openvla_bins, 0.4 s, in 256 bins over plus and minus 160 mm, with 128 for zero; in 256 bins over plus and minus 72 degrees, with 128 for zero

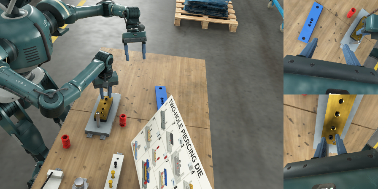R -170 5 1262, -5 75 66, -94 18 -29, 26. L -29 -180 1290, 8 98 16, -97 11 -22, 72. Base. Camera 925, 6 -75 -66

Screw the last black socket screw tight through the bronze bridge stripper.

142 148 66 130 97 101 60 128 128 128 128 128 128 167 128 128 128
